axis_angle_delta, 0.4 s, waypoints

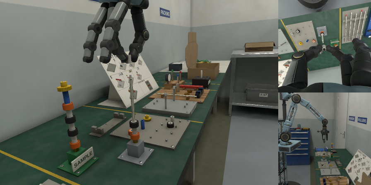R 541 201 1054, -1 8 -100, -10 99 8, 9, tips 0 -19 175, 30 95 176, 0 13 178, -30 95 177. Camera 184 495 1079, 72 -64 -27, -68 -73 -7

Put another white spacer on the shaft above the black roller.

position: -0.4 -0.1 -10.0; rotation: 0.10 -1.00 -0.01 15.0; gripper: 0.0; thumb: 0.0 0.5 -0.2; index: 0.0 0.0 0.0; middle: 0.0 -1.0 -0.3; ring: 0.0 0.0 0.0
